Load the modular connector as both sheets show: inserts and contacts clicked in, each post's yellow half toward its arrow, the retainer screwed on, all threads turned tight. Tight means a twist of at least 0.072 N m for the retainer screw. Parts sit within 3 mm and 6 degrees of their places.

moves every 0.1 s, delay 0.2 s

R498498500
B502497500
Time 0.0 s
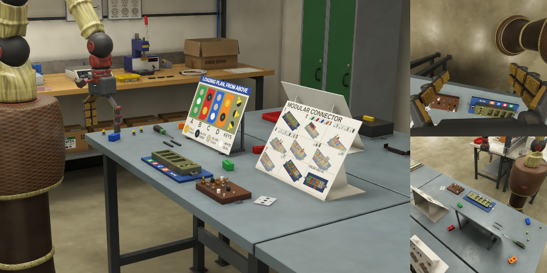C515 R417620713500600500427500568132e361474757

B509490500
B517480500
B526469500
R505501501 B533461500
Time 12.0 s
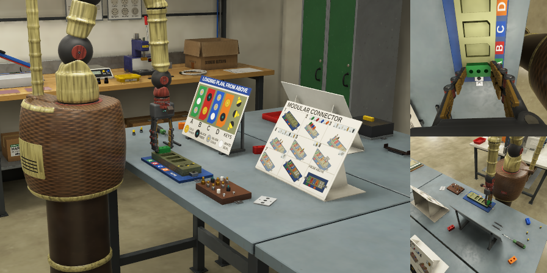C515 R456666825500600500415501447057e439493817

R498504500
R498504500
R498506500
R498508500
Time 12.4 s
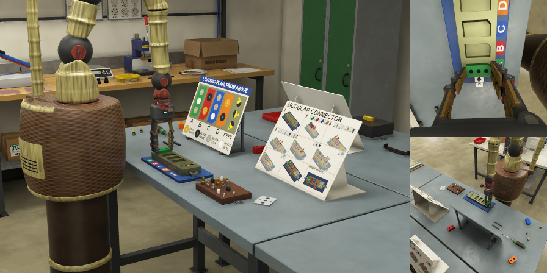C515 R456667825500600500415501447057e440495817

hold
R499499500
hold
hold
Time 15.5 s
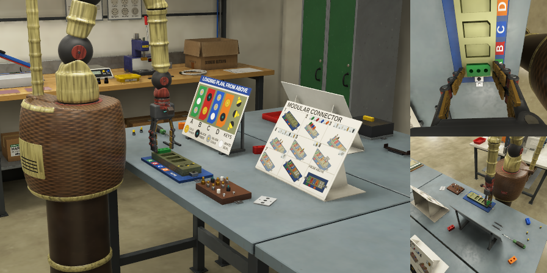C515 R456665825500600500415501447067e439493817

R498449499499502501500
R499443499
R500442499500501501500
R504442500500502501500
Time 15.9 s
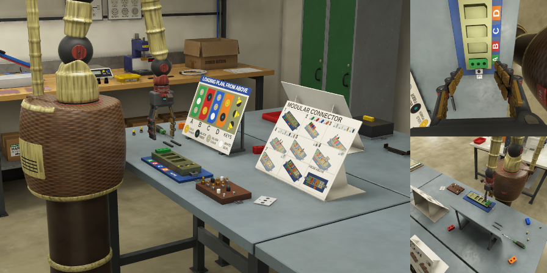C515 R455650825500600500414500449076e428481812

R508442502499502501500
R515444504499502501500
R522447506
R531452507499502501500
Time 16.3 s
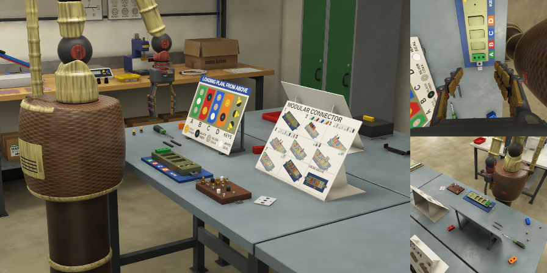C515 R457626825500600500413500451076e410466803

R539458509499503501500
R546467510499503501500
R550474511499503501500
R554482512
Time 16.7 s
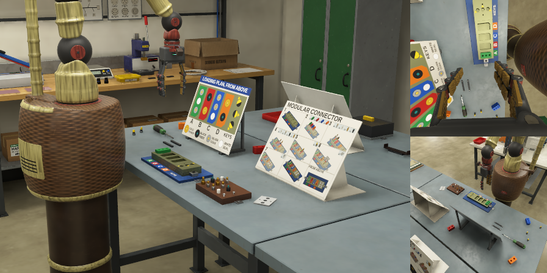C515 R468607829500600499412499453076e403461800

R555487513500502501500
R555492513500502500500
R555494513500503499500
R555495513
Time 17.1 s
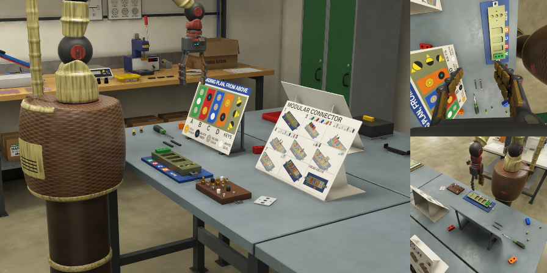C515 R490599834497600498410497456076e415464804

R555494513500502499500
R554494514499502500500
R554494514499502499500
R555495514500502499500
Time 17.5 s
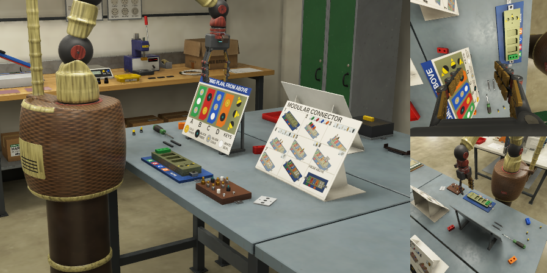C515 R513597840497600498409496459076e432472809

R554495514500502499500
R554496514500502499500
R554498514500503499500
R552504514500503499500
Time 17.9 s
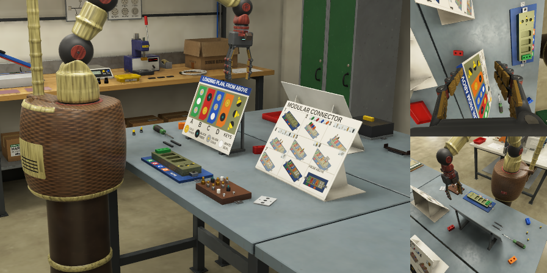C515 R537595846496600497408495462076e448484814

R550510514499503499500
R544520513499503499500
R539530512500503499500
R526542510500503499500
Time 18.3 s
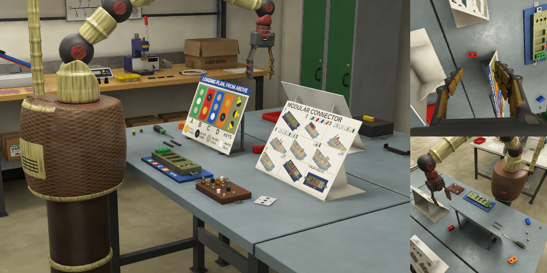C515 R559597852495600496406494465076e465503820

R515550507500503498500
R502554505500502498500
R493555502500502499500
R485555501
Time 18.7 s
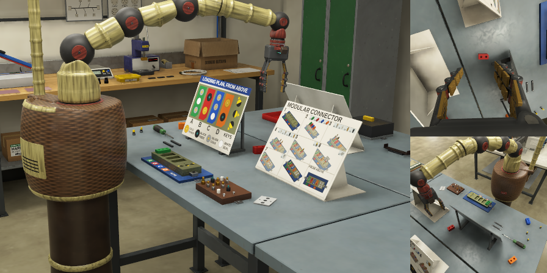C515 R572613857494600495405493470076e477526824

R482555499500501499500
R481554499500502499500
R481553499
R482550499
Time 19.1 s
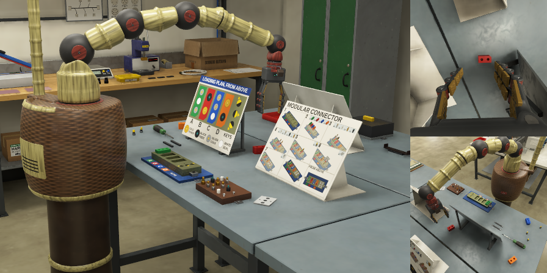C515 R568637857494600495404493472076e478533825

R483544499500501499500
R487532499
R490520499
R495508499500500500500
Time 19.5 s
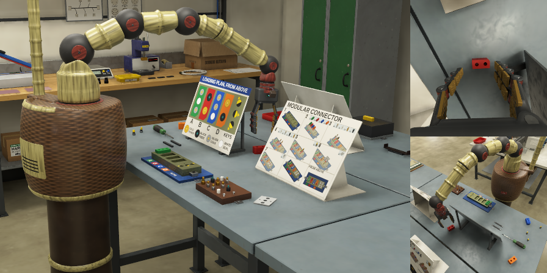C515 R562658857495600495404493474076e478539826

hold
hold
R498498500
hold
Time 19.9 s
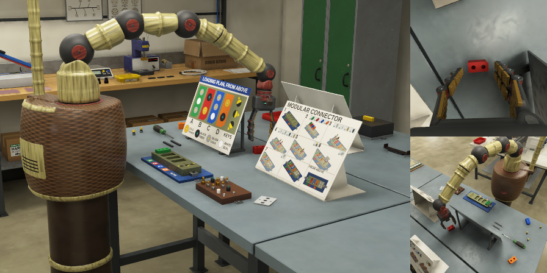C515 R560664856495600494404493474076e478541827

hold
R497497501
hold
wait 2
R498503500
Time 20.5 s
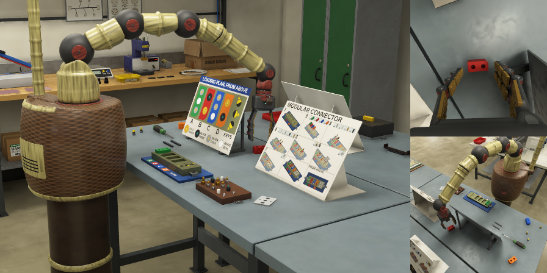C515 R559664857495600495404493474076e478541827

R498508500
R497514500
R498516500
R497515500
R497511500500499499500
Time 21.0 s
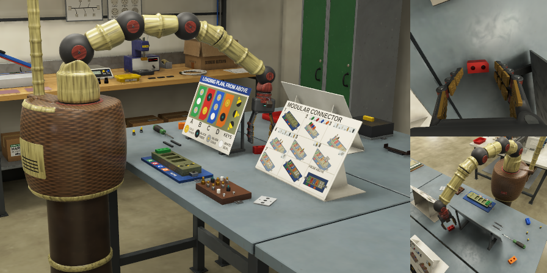C515 R559668857494600494404493474076e478544827

R498504500
hold
hold
R499498500500500500470
